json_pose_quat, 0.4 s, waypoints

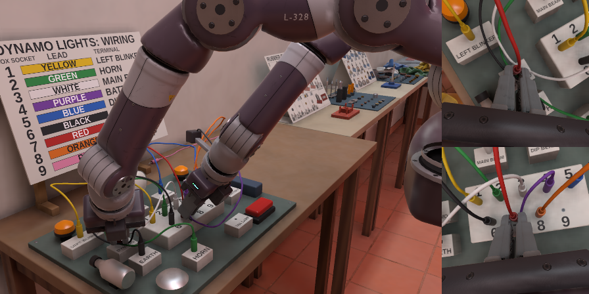R 530 182 67, 57 1 -82, 2 -100 0, 10. L 572 328 62, 43 -36 -83, -63 -78 1, 10. Base. Camera 39 727 468, 56 -75 -34, -80 -60 0
{"right": {"position": [0.530, 0.182, 0.067], "rotation": [0.004, -0.954, -0.007, -0.299], "gripper": 0.010}, "left": {"position": [0.572, 0.328, 0.062], "rotation": [0.102, 0.901, -0.318, 0.276], "gripper": 0.010}, "base": [0.000, 0.000, 0.000]}

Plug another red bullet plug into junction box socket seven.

{"right": {"position": [0.530, 0.182, 0.068], "rotation": [0.006, -0.954, -0.007, -0.301], "gripper": 0.000}, "left": {"position": [0.572, 0.328, 0.072], "gripper": 0.000}}
